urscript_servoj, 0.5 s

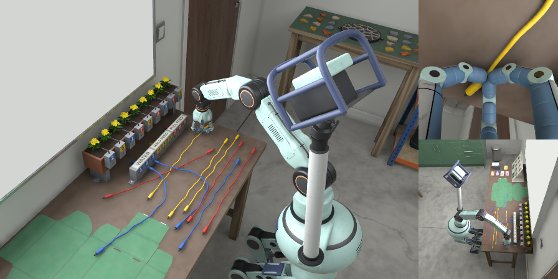R joints 22 42 72 -4 53 -16, 544 -266 2, -1 -14 -99, 100 -6 0, 0, tips 0 -11 134, 7 4 133, -3 3 132. Torso joints 137. Base. Camera -55 1090 1228, 29 -70 -65, -89 -44 8
servoj([0.3865, 0.7373, 1.2542, -0.0754, 0.9195, -0.2781])
rq_move(255)
set_thumb([0.000, -0.011, 0.134])
set_index([0.007, 0.004, 0.133])
set_middle([-0.003, 0.003, 0.132])
set_torso([0.137])
set_base([0.000, 0.000, 0.0000])

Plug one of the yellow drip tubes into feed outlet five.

servoj([0.3867, 0.7384, 1.2542, -0.0750, 0.9182, -0.2786])
rq_move(248)
set_thumb([0.000, 0.005, 0.123])
set_index([-0.010, -0.006, 0.118])
set_middle([0.012, -0.007, 0.117])
